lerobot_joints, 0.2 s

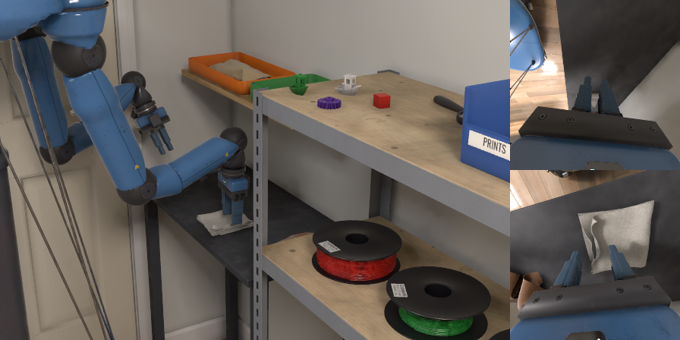R joints -14 14 90 3 -103 19, 508 -95 48, 0 6 -100, 7 100 6, 51. L joints 19 2 119 26 -109 -101, 465 254 145, 29 -34 -90, 95 0 30, 17. Torso joints 672. Base. Camera -367 -1725 899, 47 81 -36, 86 -50 0
{"right_j1.pos": -14.1, "right_j2.pos": 14.0, "right_j3.pos": 89.5, "right_j4.pos": 3.2, "right_j5.pos": -102.6, "right_j6.pos": 18.7, "right_grip.pos": 54, "left_j1.pos": 19.5, "left_j2.pos": 1.7, "left_j3.pos": 119.0, "left_j4.pos": 26.0, "left_j5.pos": -108.8, "left_j6.pos": -101.4, "left_grip.pos": 18, "t1.pos": 672.3, "forward.pos": 0.0, "left.pos": 0.0, "turn_left.pos": 0.0}

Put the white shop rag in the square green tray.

{"right_j1.pos": -14.1, "right_j2.pos": 13.9, "right_j3.pos": 88.5, "right_j4.pos": 3.2, "right_j5.pos": -101.5, "right_j6.pos": 18.6, "right_grip.pos": 54, "left_j1.pos": 19.5, "left_j2.pos": 1.7, "left_j3.pos": 119.0, "left_j4.pos": 26.0, "left_j5.pos": -108.8, "left_j6.pos": -101.4, "left_grip.pos": 18, "t1.pos": 672.2, "forward.pos": 0.1, "left.pos": 0.0, "turn_left.pos": 0.0}
